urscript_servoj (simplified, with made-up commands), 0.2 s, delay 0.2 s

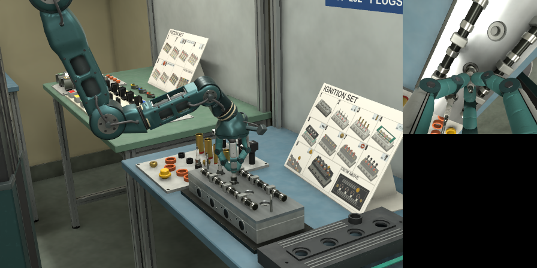R joints -1 10 98 12 -69 162, 502 26 114, 1 0 -100, -95 -31 -1, 4, tips 0 -9 152, 9 5 152, -10 6 151. Torso joints 845. Base. Camera 180 -1392 715, 16 93 -33, 98 -18 -6
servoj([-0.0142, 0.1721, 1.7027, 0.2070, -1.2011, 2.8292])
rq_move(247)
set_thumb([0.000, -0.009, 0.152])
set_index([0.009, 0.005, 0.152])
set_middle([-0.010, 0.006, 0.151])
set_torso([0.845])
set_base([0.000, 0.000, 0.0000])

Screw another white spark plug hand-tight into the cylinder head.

servoj([0.0240, 0.1949, 1.6790, 0.3822, -1.2894, 2.5417])
rq_move(255)
set_thumb([0.000, -0.010, 0.152])
set_index([0.011, 0.006, 0.152])
set_middle([-0.011, 0.006, 0.151])
set_base([0.000, 0.000, 0.0003])
